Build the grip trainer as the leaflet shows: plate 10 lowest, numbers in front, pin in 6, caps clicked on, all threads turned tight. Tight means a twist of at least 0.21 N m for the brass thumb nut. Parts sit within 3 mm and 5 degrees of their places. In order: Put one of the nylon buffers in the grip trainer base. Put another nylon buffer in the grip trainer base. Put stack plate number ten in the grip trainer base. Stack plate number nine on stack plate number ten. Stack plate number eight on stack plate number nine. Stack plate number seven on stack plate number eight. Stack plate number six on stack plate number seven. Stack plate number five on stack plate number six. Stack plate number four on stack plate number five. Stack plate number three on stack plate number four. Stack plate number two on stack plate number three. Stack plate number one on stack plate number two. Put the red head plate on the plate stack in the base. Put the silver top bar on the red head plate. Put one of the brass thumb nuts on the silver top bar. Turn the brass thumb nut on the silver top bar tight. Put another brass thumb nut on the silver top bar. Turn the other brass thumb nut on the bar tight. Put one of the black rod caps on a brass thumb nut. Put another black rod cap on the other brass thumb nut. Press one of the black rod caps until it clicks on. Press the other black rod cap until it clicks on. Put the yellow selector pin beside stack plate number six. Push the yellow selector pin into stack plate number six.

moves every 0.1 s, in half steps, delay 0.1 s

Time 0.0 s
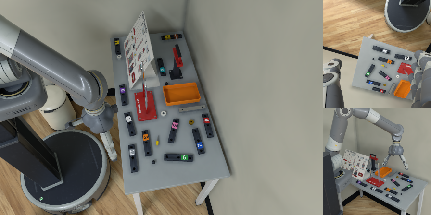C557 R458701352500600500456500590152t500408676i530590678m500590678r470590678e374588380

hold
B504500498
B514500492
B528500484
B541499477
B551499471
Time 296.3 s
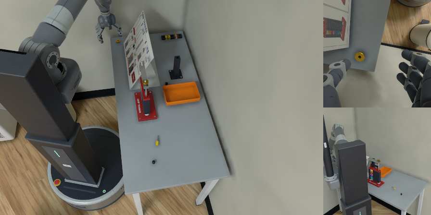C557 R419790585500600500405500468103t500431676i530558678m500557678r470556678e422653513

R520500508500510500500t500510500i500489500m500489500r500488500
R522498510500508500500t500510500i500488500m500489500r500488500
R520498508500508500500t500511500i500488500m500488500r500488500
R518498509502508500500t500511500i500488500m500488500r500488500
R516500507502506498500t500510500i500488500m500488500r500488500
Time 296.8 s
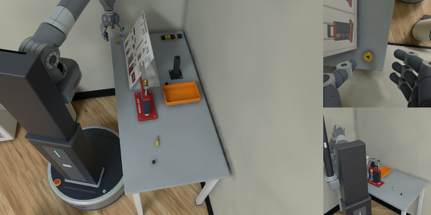C557 R424789588500600500403500476073t500445676i530541678m500541678r470539678e423655513

R516500507500506498500t500510500i500489500m500494500r500495500
R513498505500506500500t500511500i500494500m500494500r500495500
R511498504500506500500t500512500i500496500m500496500
R509500504500506500500t500512500
R507500505500506500500t500501499
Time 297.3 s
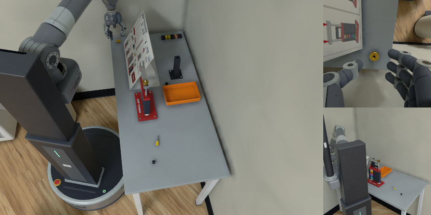C557 R428789589500600500402500482049t500460677i530531678m500531678r470531678e424657513

R509500504500506500500t500508498i500495499m500495499r500495499
R507498503500504500500t500505500i500500499m500499500r500500499
R504498501500502500500t500507499i500498499m500497499r500498499
R503498504500502500500t500514497i500495499m500494499r500495499
R502500502t500502500i500502501m500502500r500502501
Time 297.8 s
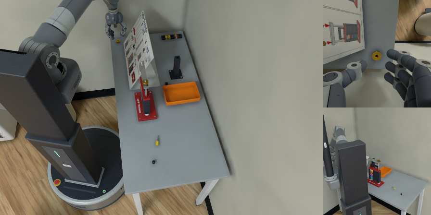C557 R430789590500600500401500486036t500468675i530528677m500527678r470528677e424658514

hold
Ri500504501r500504501
Rt500497501
R500502500
R500512500
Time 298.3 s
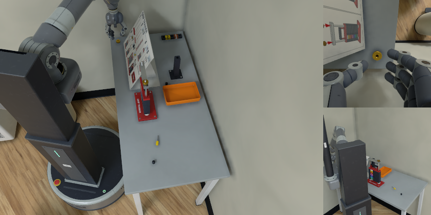C557 R430789590500600500401500486039t500468676i530530678m500530678r470530678e424658514

R500524500
R500538500
R500548500
R500544500
R500534500
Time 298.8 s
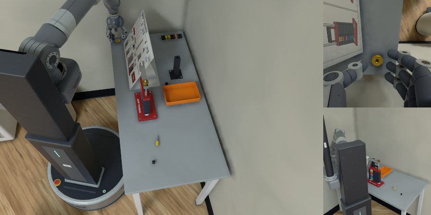C557 R430800590500600499401500486040t500468676i530530678m500530678r470530678e424667515

R502522500
R502512498
hold
R500500500
hold
Rt500505500i500494500m500492500r500495500
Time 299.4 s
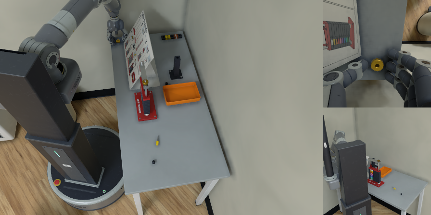C557 R430803590500600500401500486040t500468676i530530678m500530678r470530678e424669516

R500500500m500490500
Rt500505500m500495500r500495500
Rt500505500i500494500m500495500r500495500
Rt500502500m500499500r500495500
Rt500502499i500499499m500498499r500499499
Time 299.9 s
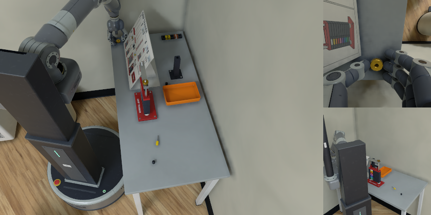C557 R430803590500600500401500486027t500473676i530522678m500523678r470523678e424669516

Rt500505498i500499499m500497499r500499499
Rm500496499
Rt500506499i500498500m500495499r500499500
Rt500505499
hold
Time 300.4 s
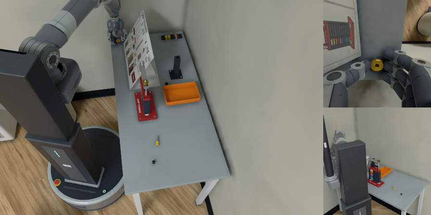C557 R430803590500600500401500486026t500475675i530520678m500524678r470522677e424669516

Rm500494499r500499500
hold
R500496500r500499500
R500488500
R502476498i500499500m500493498
R502462491
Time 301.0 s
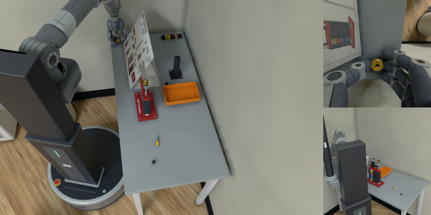C557 R430801590500600500401500486026t500475675i530520678m500524679r470521677e424667515

R510450478500502500500
R518442458
R528436435500504500500
R536432415
R540432404498506502500
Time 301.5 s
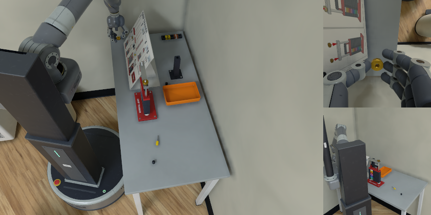C557 R435786579501600501401501488026t500475675i530519678m500524679r470521677e430644506

R542432402498506502500
R542432402498506500500
R539432400
R539432400498504500500
R540432402498506500500
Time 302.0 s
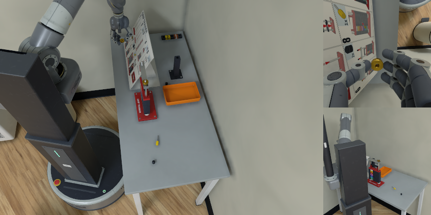C557 R446767551501600501400501493026t500475675i530519678m500524679r470521677e435620486

R542432402498506500500
R542432402498504500500
R542432402498506502500
R542432404498506502500
R542432404498504500500
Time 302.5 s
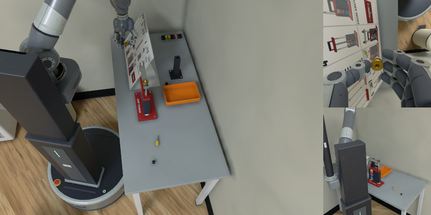C557 R458748524500600501400500498026t500475675i530519678m500524679r470521677e434601461

R542432402496504501500m500492497r500499500
R542434402
R544436402498496502500
R545438401498492502500
R547442401498492500500
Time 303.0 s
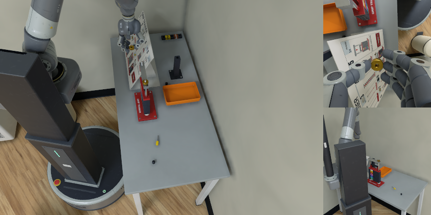C557 R469730496500600501400500498025t500475676i530519678m500523678r470520677e424590440

R548452403
R549466407500502500500
R544482422500508500500
R534494444498510500500
R520500469498508500500
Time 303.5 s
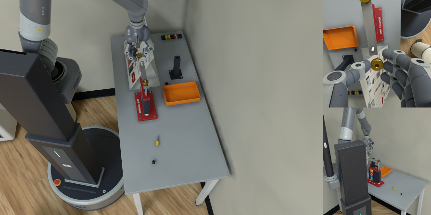C557 R481720472500600501400500499025t500475676i530519678m500523678r470520677e418587432

hold
R502500500
hold
hold
R500504500
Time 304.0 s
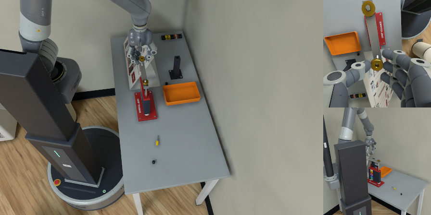C557 R483721469500600500400500502025t500475676i530519678m500523678r470520677e418587431

R498508500
R498514502
R500520502
R500524500
R500526498
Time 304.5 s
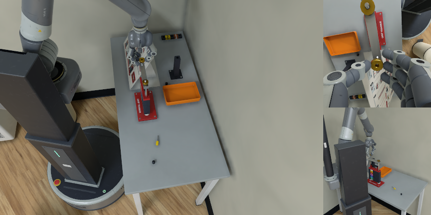C557 R483724470500600500400500502025t500475676i530519678m500523678r470520677e422588432

R500522500
R500516500
hold
hold
R500502500500544500500
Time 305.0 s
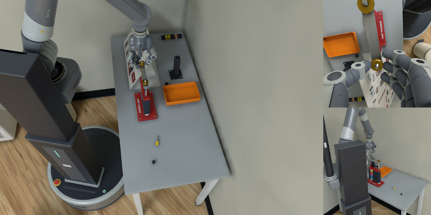C557 R483729469500600500400500502025t500474676i530519678m500523678r470520677e424589432

R500502500500586500500
R500502502500602500500
R500502500500604500500
R500500500500602500500
R500500500500602500500
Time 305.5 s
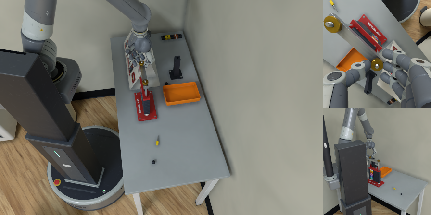C557 R483729470500600500433500574025t500474676i530519678m500523678r470520677e422589436

R500502500500602500500
R500502500500602500500e498502509
R500500500500602500500
R500500500500602500500
R500502502500602500500
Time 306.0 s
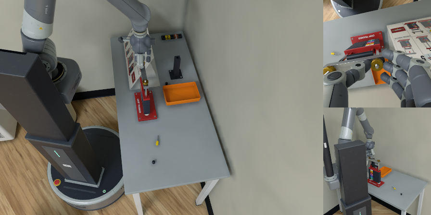C557 R483729470500600500524500597025t500474676i530519678m500523678r470520677e421589440

R500500500500602500500
R500500500500602500500
R500502500500602500500
R500500500500602500500
R500500502500600500500
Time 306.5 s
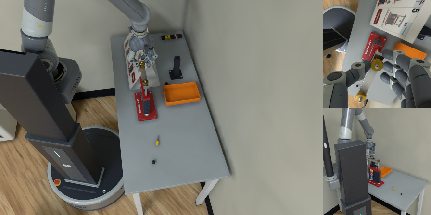C557 R483729469500600500594500533025t500474676i530519678m500523678r470520677e419589444

R500502502500600500500
R500500500500602500500
R500500500500602500500
R500502502500600500500
R500500502500602500500
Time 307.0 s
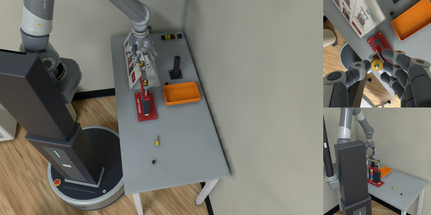C557 R483729469500600500580500441025t500474676i530519678m500523678r470520677e417589449

R500500500500604500500e496500511
R498500500500606500500
R500500500500606500500
R500500502500606500500
R500500502500606500500
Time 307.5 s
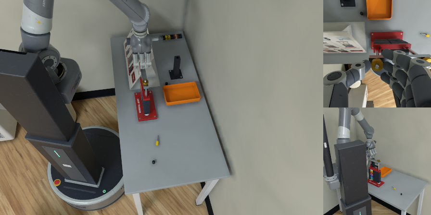C557 R483729469500600500492500400025t500474676i530519678m500523678r470520677e415590453

R500500500500606500500
R498500502500606500500
R498500502498608500500t500503500m500494499
R500500500498606500500t500501500m500498500e489508527
R500502502500598500500t500499500i500501500m500501500r500501500
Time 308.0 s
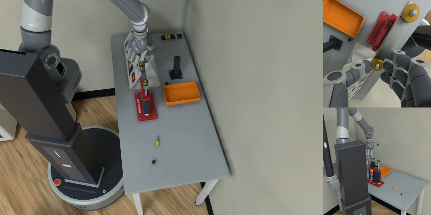C557 R483729469500600500411500455026t500474676i530519678m500523678r470520677e412592461

R500500500500562500500t500498500i500503500m500502500r500503500
R500500500t500496500i500504500m500503500r500504500
Rt500496500i500504500m500504500r500504500
Ri500506500m500503499r500505500
Rt500499499
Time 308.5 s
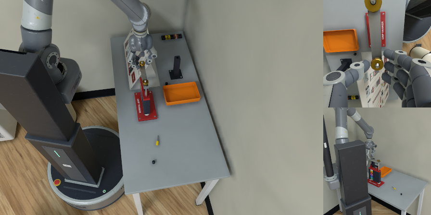C557 R483729470500600500400500491034t500471676i530523678m500527679r470524677e411592463

R500498500500492500500t500500499r500503501
R500496500500478500500t500500499i500502501
R500494498500452500500t500500501
R500496500500422500500i500501500r500501500
R500500500500404500500t500500501
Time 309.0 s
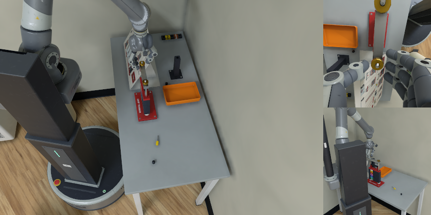C557 R483728470500600500407500464035t500470676i530528678m500528678r470527678e412591459

R500500500500398500500
R498500500500398500500
R500500500502400500500
R500500500500400500500
R500500500500398500500
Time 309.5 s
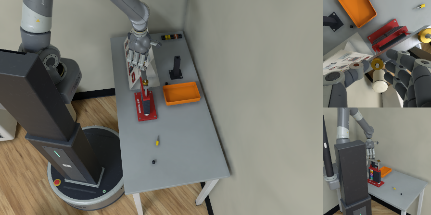C557 R483728470500600500477500403035t500470676i530528678m500528678r470528678e414590453

R500498500500398502500
R500498500500400502500
R500500500500400500500
R500500500500398500500
R498500500500398500500e510498478
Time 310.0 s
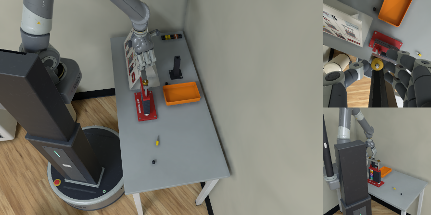C557 R483728470500600499568500427035t500470676i530528678m500528678r470528678e416589449

R500500500502398500500
R500500498502400502500
R500500500500400500500
R500500502500398500500
R500500500500398500500
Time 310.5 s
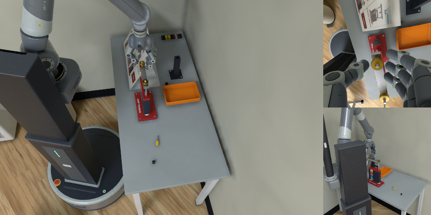C557 R483728470500600500599500516035t500470676i530528678m500528678r470528678e418589444

R502500498500400500500
R500500500500400500500
R500500500500398500500
R500500500500398500500
R500498500500400500500
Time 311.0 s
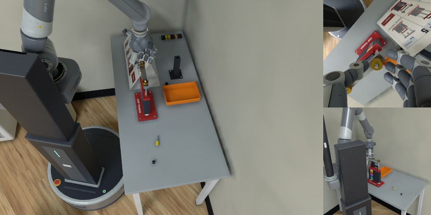C557 R483728470500600500541500591035t500470676i530528678m500528678r470528678e420589440

R500500500500400500500
R500500500500398500500
R500500500500398500500
R500500500500398500500
R500500500500400500500
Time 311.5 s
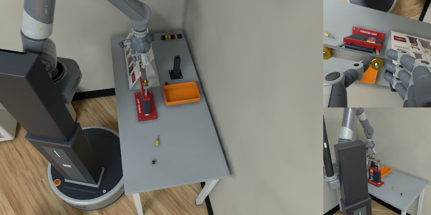C557 R483728470500600500447500585035t500470676i530528678m500528678r470528678e422589437

R500500500500400500500e511502482
R500500500500398500500
R500502500500414500500t500506499i500496500m500496500r500495500
R500504500500440500500
R500506500500468500500t500506500i500496500r500495500
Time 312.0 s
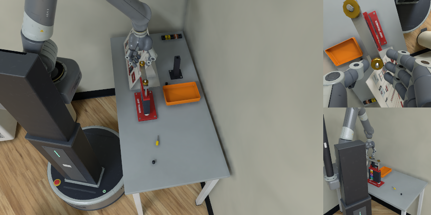C557 R483728470500600500401500513032t500472676i530526678m500527678r470526678e424589433

R500504500500488500500t500504500i500496500m500496500r500495500
Rt500500501i500501500m500501500r500499500
R498500500t500502499i500499500m500499500r500499500
Rt500506497i500499499m500498499r500499499
R498500500500524500500t500508497i500497499m500496499r500498499
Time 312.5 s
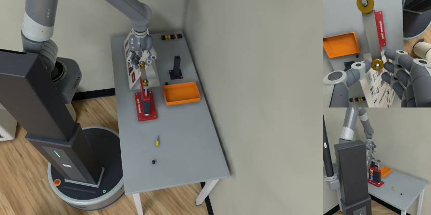C557 R483729470500600500400500503027t500475676i530523678m500525678r470522678e424589433

R498500500500566500500
R498500500500594500500i500498500m500496499r500498499
R498500498500602500500
R498500498500602500500
R496498501500604500500i500499500r500499500
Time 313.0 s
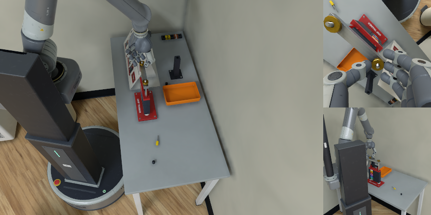C557 R484729469500600500433500574026t500476675i530521677m500525678r470519677e423589436

R496498501500604500500
R496500503500602500500m500496499
R496500503500602500500
R498498502500604502500t500507498
R498498502500604500500
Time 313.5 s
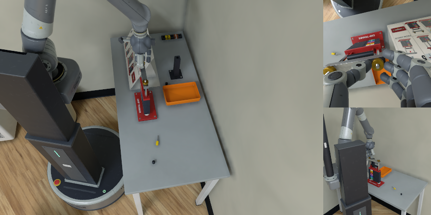C557 R483729469500600500525500597026t500476675i530520677m500525678r470519677e421589441

R499500504500602500500
R499498504500602500500
R499498504500604500500e496500509
R501500504500604500500
R501498504500602500500m500495499
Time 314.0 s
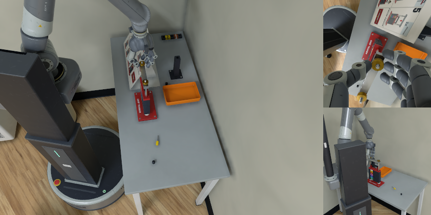C557 R483729469500600500594500533025t500476675i530520677m500525678r470519677e419589444

R501498504500602500500
R503500504500602498500
R503500504500604498500
R503498504500604500500
R504500501500606500500r500499500
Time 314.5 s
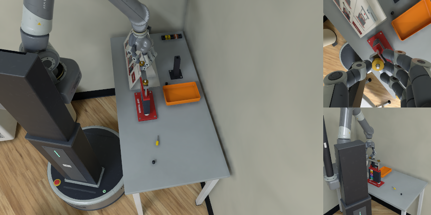C557 R483729470500600500580500441025t500477675i530520677m500525678r470519677e417589449

R504500501500608500500
R502498500500608498500
R504500499500608498500i500499500
R504500499500608500500e493504516
R502498498500608500500
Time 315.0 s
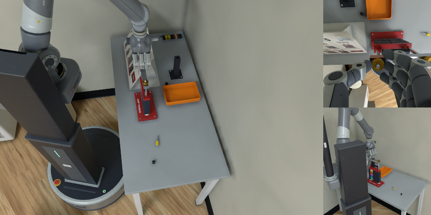C557 R483729470500600500490500401025t500477675i530519677m500525678r470518677e415590454

R502500498500606500500m500494498
R500500498500606500500
R500500498498606500500m500494499
R500500498498608500500t500503499m500497499
R500500498500606500500t500499500m500501500e489508529
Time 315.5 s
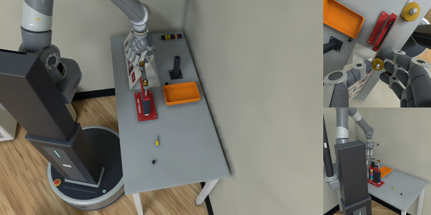C557 R483729470500600500410500457025t500476675i530519677m500525678r470518677e412592462

R498500498500578500500t500498500i500502500m500502500r500502500
R498500498500534500500t500497500i500504500m500503500r500504500
Rt500497500i500505500m500504500r500505500
Rt500497500i500504500m500502500
Rm500499500
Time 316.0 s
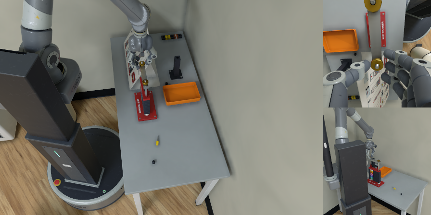C557 R483729470500600500400500491033t500472676i530523677m500529678r470522677e411593464

R500496500500490500500i500502500m500499500r500503500
R500494500500476500500t500499500i500503501r500504501
R500494500500448500500t500499500i500503501r500504501
R500498500500418500500r500503501
R502500500500404500500t500499500
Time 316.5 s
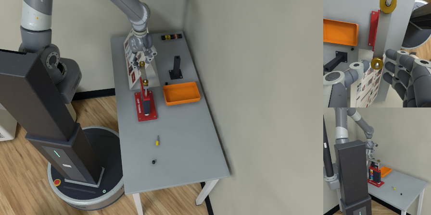C557 R483728470500600500411500453034t500470676i530527678m500528678r470527678e412591460

R500500500500400500500i500501500
R500500500500398500500r500501500
R500500500500398500500
R500498500500400500500
R500498500500400500500
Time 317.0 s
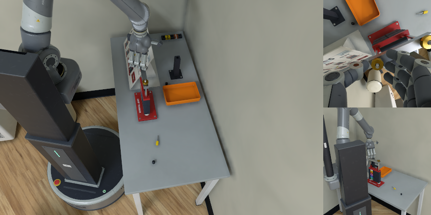C557 R483728470500600500489500401035t500470676i530528678m500528678r470528678e414590454

R500500500500398500500
R500500500500398502500
R500500500500400502500
R500500500502400500500
R498500500502398500500
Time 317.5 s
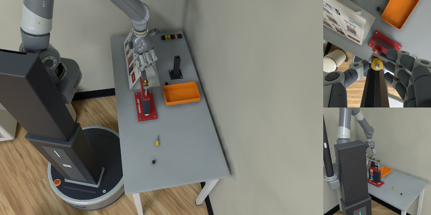C557 R483728470500600500576500435035t500470676i530528678m500528678r470528678e416589449

R498500500500398500500
R500500500500400500500e510498480
R502500500500400500500
R502500498500398500500
R500500500500398500500
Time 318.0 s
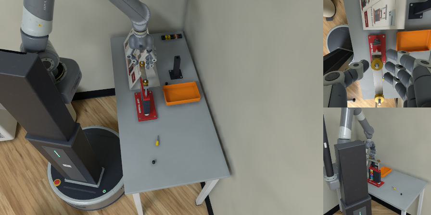C557 R483728470500600500596500528035t500470676i530528678m500528678r470528678e419589444

R498498500500400500500
R500498500500400500500
R500500500500398500500
R500500500500398500500
R500500500500400500500
